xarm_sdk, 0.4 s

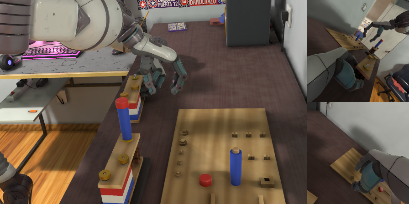R 672 -68 161, -1 -2 -100, 100 0 -1, 43, tips 22 26 153, 33 89 154, 9 89 154. L 581 199 44, -69 -61 -38, -67 74 1, 38, tips 22 -28 153, 29 -85 154, 5 -87 155. Base. Camera 666 -1069 634, -2 89 -46, 100 -2 -10
right.set_servo_cartesian([672.2, -67.9, 161.4, -179.2, 1.0, 90.0])
right.set_gripper_position(304)
right.move_thumb(21.7, 26.2, 153.4)
right.move_index(33.5, 88.8, 154.4)
right.move_middle(8.9, 89.5, 154.4)
left.set_servo_cartesian([580.6, 198.9, 43.9, 178.4, -67.6, -136.6])
left.set_gripper_position(273)
left.move_thumb(22.1, -27.7, 153.3)
left.move_index(29.4, -85.2, 154.4)
left.move_middle(5.3, -87.5, 154.7)
base.move(0.0, 0.0, 0.0)

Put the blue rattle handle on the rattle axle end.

right.set_servo_cartesian([719.2, -150.3, 166.8, -179.4, -0.2, 117.6])
right.set_gripper_position(306)
right.move_thumb(21.5, 25.9, 153.3)
right.move_index(33.6, 88.6, 154.2)
right.move_middle(8.9, 89.5, 154.3)
left.set_servo_cartesian([580.5, 198.7, 43.3, 178.2, -67.6, -136.4])
left.set_gripper_position(167)
left.move_thumb(23.4, -38.5, 151.4)
left.move_index(29.4, -78.7, 153.2)
left.move_middle(5.2, -83.4, 153.5)
base.move(0.1, -0.1, 0.0)
